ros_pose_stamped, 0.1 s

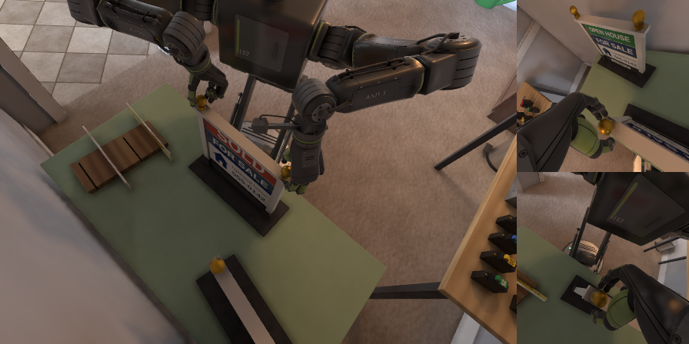R 338 -71 379, 32 -14 -94, -87 34 -35, 41, tips 15 19 124, 24 74 125, 6 75 125, -10 40 66, -21 39 60. L 443 221 378, -26 -21 -94, -74 -59 34, 41, tips 15 -18 124, 24 -74 125, 6 -75 125, -10 -40 66, -22 -39 60. Base. Camera 756 210 961, -43 -8 -90, -38 92 10
right_pose: {position: {x: 0.3376, y: -0.0708, z: 0.3789}, orientation: {x: -0.553, y: 0.814, z: -0.150, w: 0.098}}
right_gripper: {position: 0.0407}
right_thumb: {thumb_x: 0.0149, thumb_y: 0.0189, thumb_z: 0.1242}
right_index: {index_x: 0.0235, index_y: 0.0741, index_z: 0.1249}
right_middle: {middle_x: 0.0061, middle_y: 0.0751, middle_z: 0.1253}
right_ring: {ring_x: -0.0101, ring_y: 0.0399, ring_z: 0.0660}
right_little: {little_x: -0.0215, little_y: 0.0387, little_z: 0.0600}
left_pose: {position: {x: 0.4434, y: 0.2209, z: 0.3776}, orientation: {x: 0.887, y: -0.428, z: -0.074, w: 0.155}}
left_gripper: {position: 0.0413}
left_thumb: {thumb_x: 0.0151, thumb_y: -0.0185, thumb_z: 0.1243}
left_index: {index_x: 0.0240, index_y: -0.0743, index_z: 0.1248}
left_middle: {middle_x: 0.0064, middle_y: -0.0752, middle_z: 0.1250}
left_ring: {ring_x: -0.0098, ring_y: -0.0403, ring_z: 0.0660}
left_little: {little_x: -0.0216, little_y: -0.0387, little_z: 0.0598}
base: {forward: 0.0000, left: 0.0000, turn_left: 0.000}

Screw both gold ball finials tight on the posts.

right_pose: {position: {x: 0.3370, y: -0.0721, z: 0.3786}, orientation: {x: -0.734, y: 0.655, z: -0.122, w: 0.129}}
right_gripper: {position: 0.0408}
right_thumb: {thumb_x: 0.0151, thumb_y: 0.0185, thumb_z: 0.1242}
right_index: {index_x: 0.0235, index_y: 0.0742, index_z: 0.1249}
right_middle: {middle_x: 0.0056, middle_y: 0.0753, middle_z: 0.1253}
right_ring: {ring_x: -0.0102, ring_y: 0.0399, ring_z: 0.0658}
right_little: {little_x: -0.0210, little_y: 0.0392, little_z: 0.0597}
left_pose: {position: {x: 0.4433, y: 0.2197, z: 0.3784}, orientation: {x: 0.965, y: -0.199, z: -0.030, w: 0.170}}
left_gripper: {position: 0.0417}
left_thumb: {thumb_x: 0.0152, thumb_y: -0.0180, thumb_z: 0.1244}
left_middle: {middle_x: 0.0063, middle_y: -0.0758, middle_z: 0.1250}
left_little: {little_x: -0.0214, little_y: -0.0386, little_z: 0.0598}
base: {forward: -0.0002, left: -0.0001, turn_left: 0.000}
